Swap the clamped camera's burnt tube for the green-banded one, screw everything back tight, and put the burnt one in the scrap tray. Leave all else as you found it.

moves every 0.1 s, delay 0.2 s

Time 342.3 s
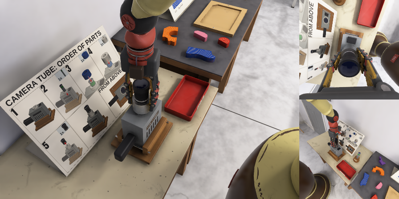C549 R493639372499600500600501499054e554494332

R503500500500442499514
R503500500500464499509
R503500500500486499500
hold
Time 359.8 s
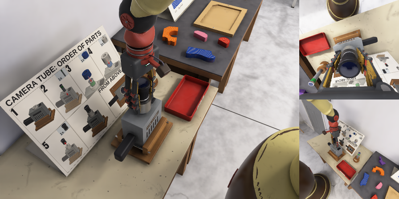C549 R494637372500600500449500414054e555493331

R500498501499444500500
R501498501500444501500
R502498500500444501500
R502497500500444501500
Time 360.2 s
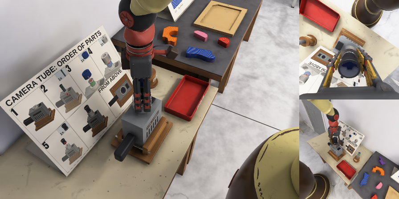C549 R493638372500600500528500404054e555493332

R502497500500444500500
R501498500500444500500
R501498500500444500500
R501498500499444500500
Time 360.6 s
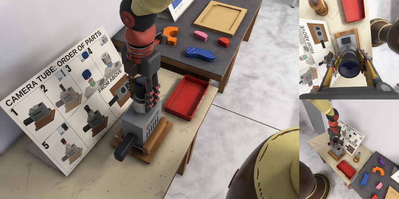C549 R494637372500600500590500456054e555493332

R501497500499444500500
R501498500500444501500
R502497500500448501500
R502492500500467500500
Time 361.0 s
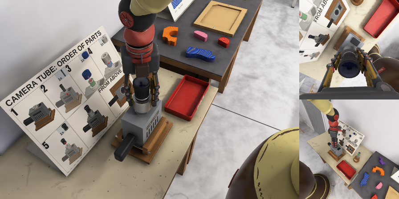C549 R493637372500600500597500526054e555493332

R502487500
R501489500500498500500
hold
hold
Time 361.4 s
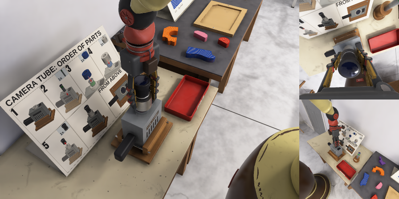C549 R493635372500600500573500569054e556492331

R501498501
hold
hold
R502487500
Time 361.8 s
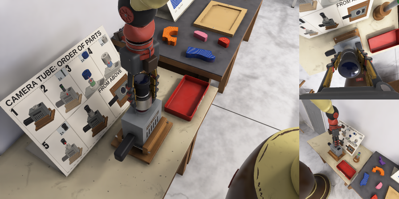C549 R493635372500600500572500569054e556492331

R502476499
R500470496500501500500
R500474488499503500500
R496481476500507500500
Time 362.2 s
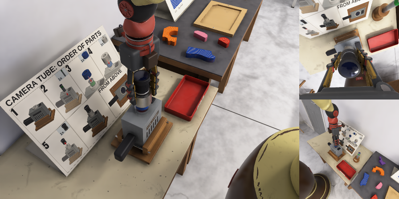C549 R493630372500600501572500569054e559490329

R494489462500511500500
R493495451500514500500
R493497446499516500500
R492497445499516500500
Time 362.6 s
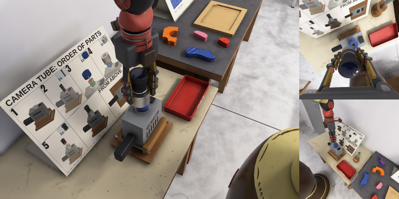C549 R491622359500600501580500560054e563486320

R492499445499517500500
R492504447499517501500
R493511450499518501500
R495525460499519501500
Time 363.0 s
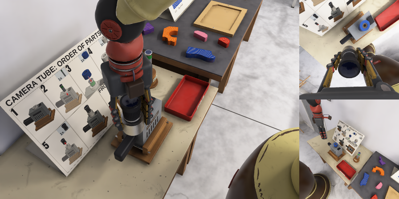C549 R488623336500600501592499538054e564485312

R497538471499519500500
R499548484499517500500
R500552494499515501500
R502555499499515501500
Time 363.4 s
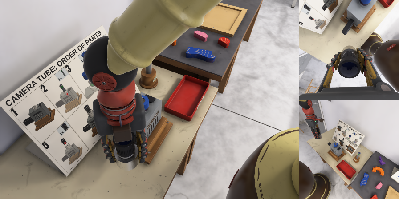C549 R485635320501600501599499512054e553491310

R503555501500515501500
R502553501500514501500
R502549500500512501500
R502540500500510501500
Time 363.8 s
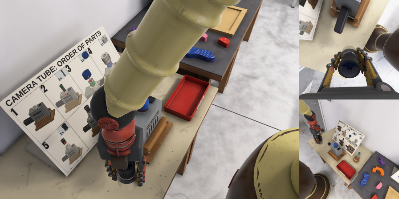C549 R485659320501600500600499491054e538503312

R502530501500508501500
R502519501
R502513501500502501518
R502506501
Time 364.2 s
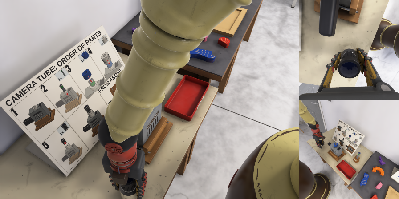C549 R485674319501600500598499478054e530511313

hold
hold
hold
hold
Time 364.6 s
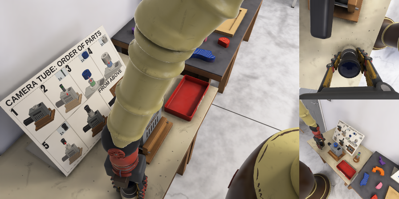C549 R485678320500600500597500477054e528514314

hold
hold
hold
hold
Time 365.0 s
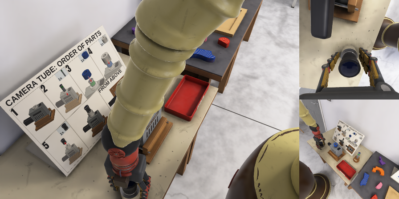C549 R485678320500600500597500477072e528514314

R501487500
R501474500
R501461500
R502454500
R500447500
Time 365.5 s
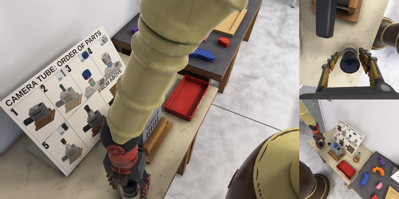C549 R485673320500600500597500477072e531510313

R500444501
R501443502
R501444505500500499484
R503447514500502499500
